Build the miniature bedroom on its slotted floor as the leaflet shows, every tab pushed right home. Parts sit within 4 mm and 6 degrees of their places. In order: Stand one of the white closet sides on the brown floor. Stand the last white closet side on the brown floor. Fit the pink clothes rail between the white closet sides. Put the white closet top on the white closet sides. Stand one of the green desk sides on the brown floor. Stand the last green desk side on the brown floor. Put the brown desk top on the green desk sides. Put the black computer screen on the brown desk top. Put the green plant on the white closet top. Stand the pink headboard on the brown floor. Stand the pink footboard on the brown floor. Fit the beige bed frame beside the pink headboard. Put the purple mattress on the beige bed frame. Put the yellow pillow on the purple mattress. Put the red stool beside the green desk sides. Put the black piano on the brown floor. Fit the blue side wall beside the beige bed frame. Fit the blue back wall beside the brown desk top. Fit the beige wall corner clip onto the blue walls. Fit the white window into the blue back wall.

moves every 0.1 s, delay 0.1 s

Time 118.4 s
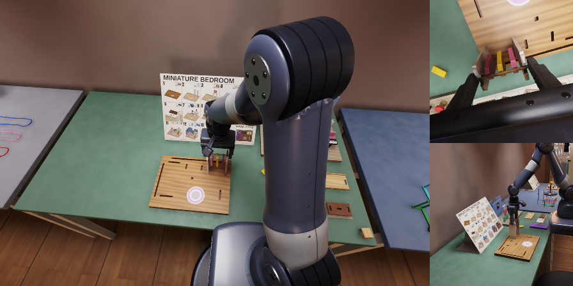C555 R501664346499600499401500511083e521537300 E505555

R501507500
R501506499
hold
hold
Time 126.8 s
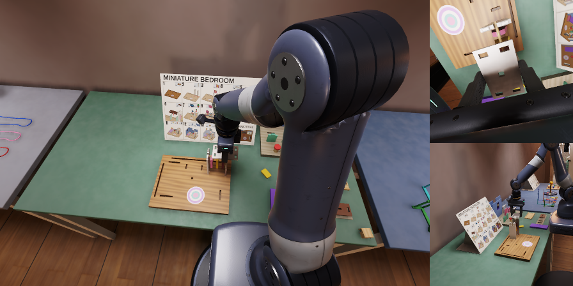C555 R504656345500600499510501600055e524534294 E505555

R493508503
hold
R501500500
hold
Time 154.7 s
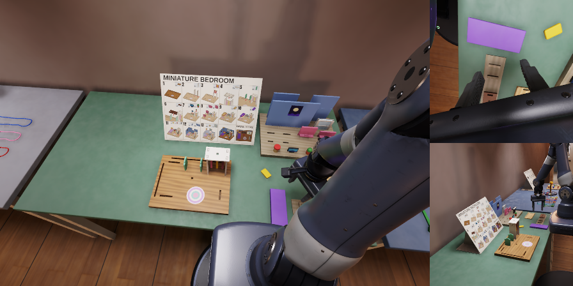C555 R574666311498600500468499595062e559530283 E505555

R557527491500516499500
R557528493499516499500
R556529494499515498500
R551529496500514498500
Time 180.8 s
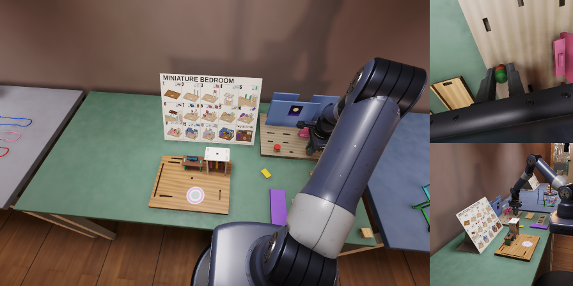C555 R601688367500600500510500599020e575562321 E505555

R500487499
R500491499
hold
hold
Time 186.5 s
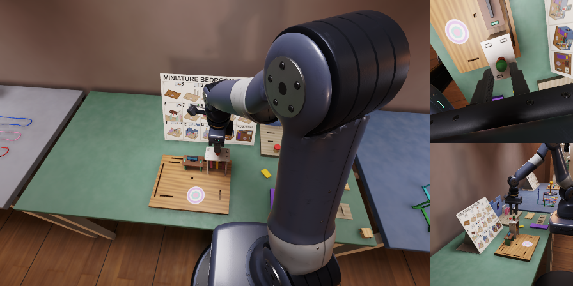C555 R501646347498600501510500600029e526531288 E505555

R531496513500500506500
R543498519500500508500
R551501521501500508500
R555503522501500507500
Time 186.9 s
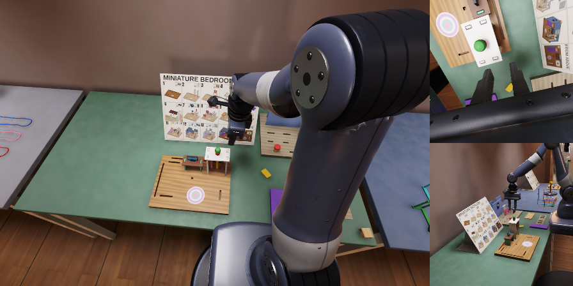C555 R518645355487599501510500600029e535531291 E505555

R556504522501500507500
R556505522501500507500
R555506521501500506500
R554507521501500505500
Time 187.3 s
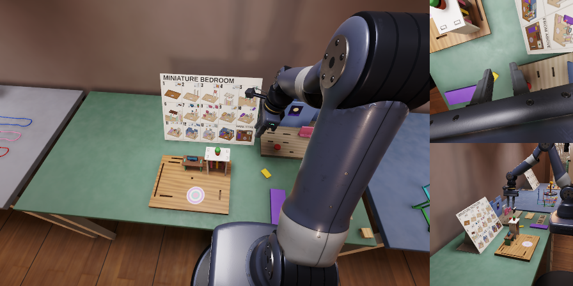C555 R543648365477597502510500600029e546535299 E505555

R555509521500500505500
R555511521500500505500
R555512521501500505500
R554513521501500505500
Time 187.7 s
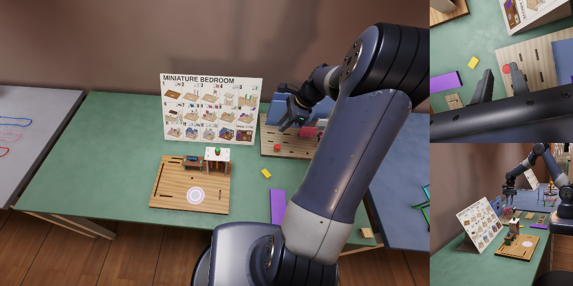C555 R567652374468595503510500600029e561545310 E505555

R554515521501501505500
R554517521501501504500
R552519521501500504500
R550521521501500504500
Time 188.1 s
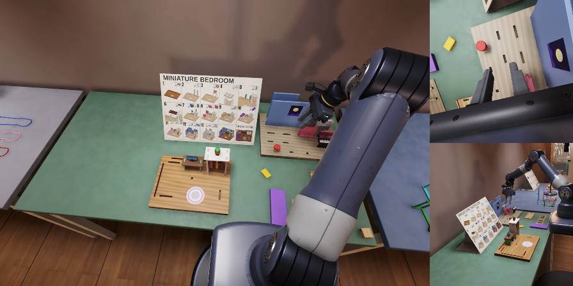C555 R590660384461592504510500600029e576561319 E505555

R545523518500500504500
R537523515500500503500
R524520511501500502500
R513515507
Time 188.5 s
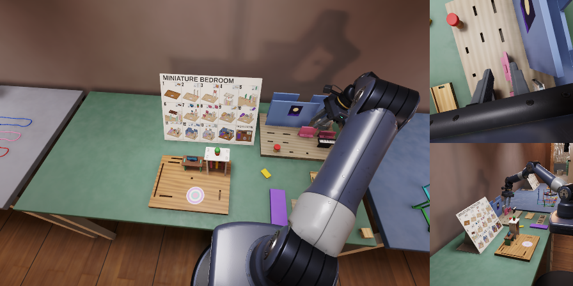C555 R606670390457590504510501600029e587581325 E505555

R506508503
hold
hold
hold
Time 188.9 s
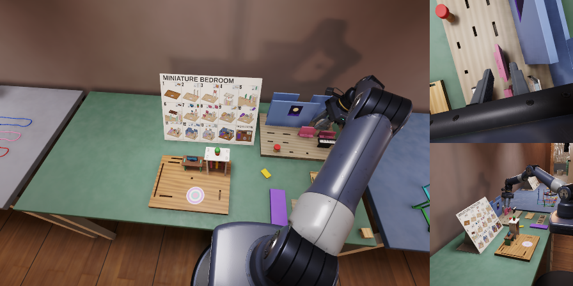C555 R608672391457590504510500600029e589584325 E505555

hold
R499499499500500501500
R498499499
hold
hold
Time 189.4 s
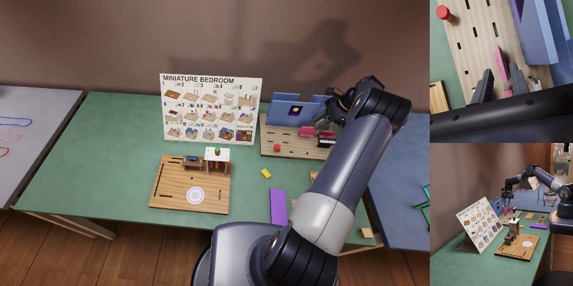C555 R608672391456590504510500600029e589584325 E505555

hold
hold
R499507499500500500488
R500515500
R500517500
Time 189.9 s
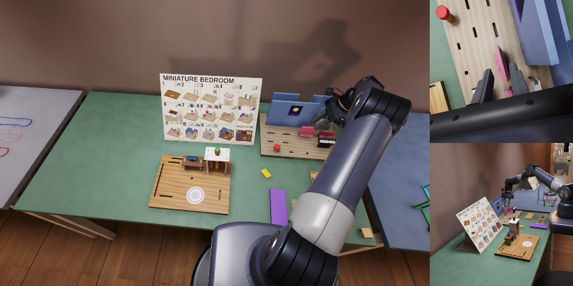C555 R608675391456590504510500600019e589586326 E505555

R500515499
R499512499
R499509499
R500505499
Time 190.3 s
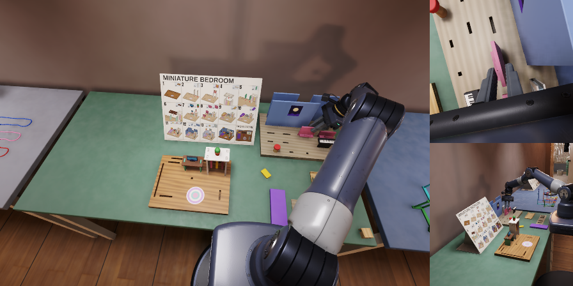C555 R608681391456590504510500600017e590590327 E505555

R500501499
hold
hold
R499499499500500500483
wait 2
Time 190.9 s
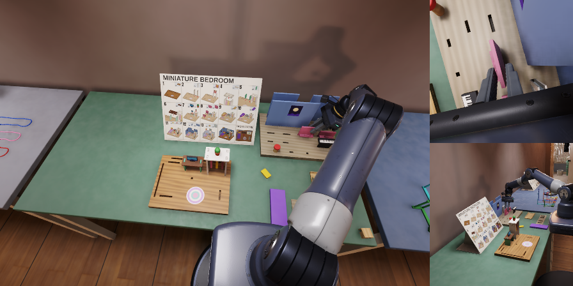C555 R608682391456590504510500600017e590590327 E505555

hold
hold
hold
hold
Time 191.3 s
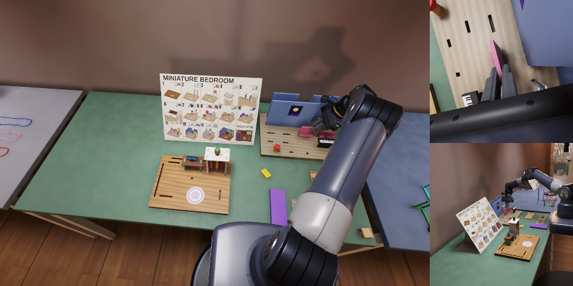C555 R608682391456590504510500600005e590590327 E505555

hold
R500498499
R500494499
R500489499
R500484499
R500483499
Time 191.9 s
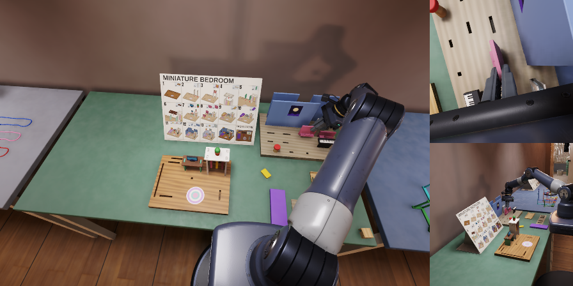C555 R608679391456590504510500600005e589588326 E505555

R500488500
hold
R499499499
hold
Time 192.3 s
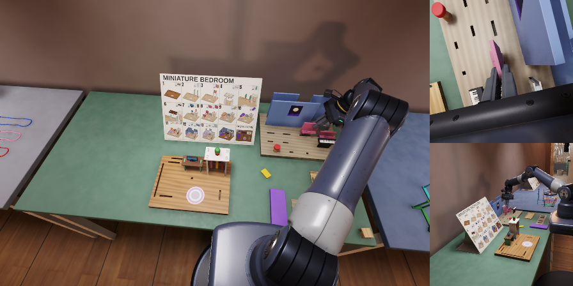C555 R608675391456590504510500600005e589586326 E505555

R499497499
R496490498
R490482497
R476473493
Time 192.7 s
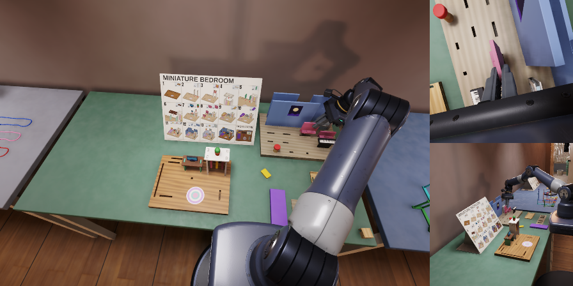C555 R607672391456590504510500600005e588582325 E505555

R461468488
R450468485
R446473484500500500500
R444477484
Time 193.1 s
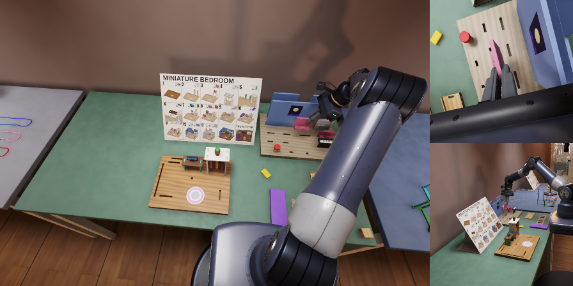C555 R589660386456590504510500600005e576561320 E505555

R442480484
R442482484
R440484484
R440486485
